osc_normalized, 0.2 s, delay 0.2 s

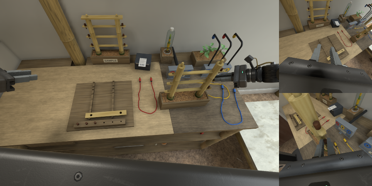R 599 -366 244, 28 77 -57, 94 -34 0, 12. L 424 454 396, 69 -38 -62, -48 -88 0, 31. Base. Head 5 57. Camera 120 6 796, 54 4 -84, 8 -100 0

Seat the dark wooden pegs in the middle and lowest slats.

[-0.007, -0.006, -0.002, 0.058, -0.039, 0.002, 1.00, 0.000, 0.000, 0.000, 0.000, 0.000, 0.000, 0.44, 0.000, 0.000, 0.000, 0.000, 0.000]
